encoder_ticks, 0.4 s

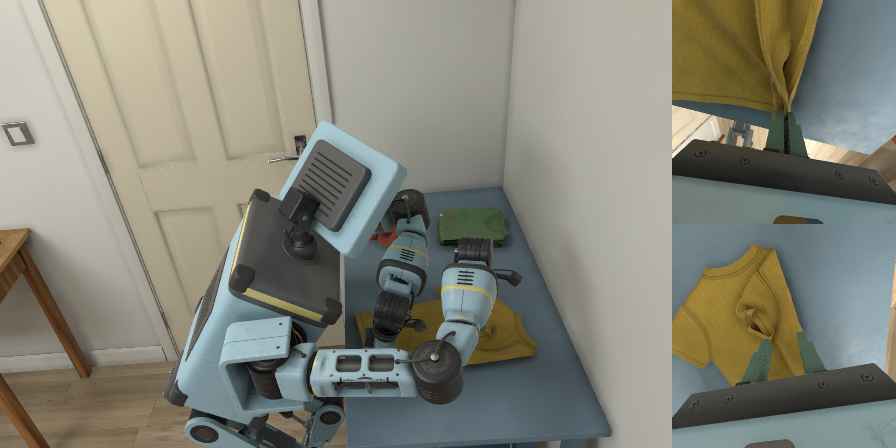R joints 126 15 -80 86 -92 101 -108, 546 -37 133, 8 -1 -100, -1 -100 1, 37. L joints 133 -5 -97 105 112 -82 106, 287 -82 55, -22 11 -97, -3 -99 -11, 4. Torso joints 319. Base. Camera 313 -1046 1157, -7 82 -57, 99 1 -11
3486,2221,1143,3032,1002,3193,815,37,3566,1986,943,3242,3326,1118,3249,4,319,0,0,2048

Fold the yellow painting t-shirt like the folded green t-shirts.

3485,2222,1144,3032,1002,3192,815,37,3563,1965,939,3218,3328,1109,3245,5,319,0,0,2048
